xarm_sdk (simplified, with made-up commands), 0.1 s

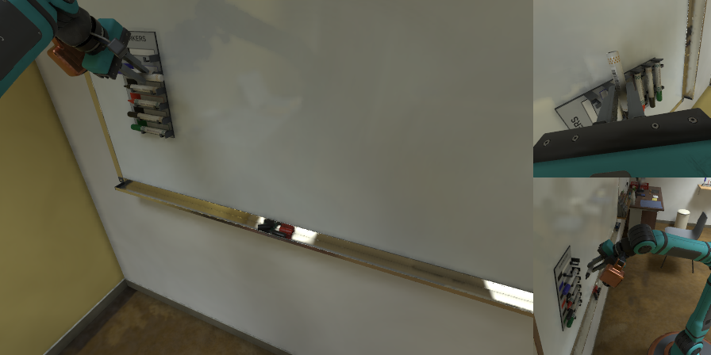R 507 416 1315, 73 26 -63, -59 -22 -77, 15. Camera 221 -278 1432, 63 59 -52, 69 -73 1
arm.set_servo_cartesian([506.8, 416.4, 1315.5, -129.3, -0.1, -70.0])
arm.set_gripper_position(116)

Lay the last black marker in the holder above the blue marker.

arm.set_servo_cartesian([501.3, 465.1, 1349.7, -128.6, -0.1, -70.0])
arm.set_gripper_position(3)
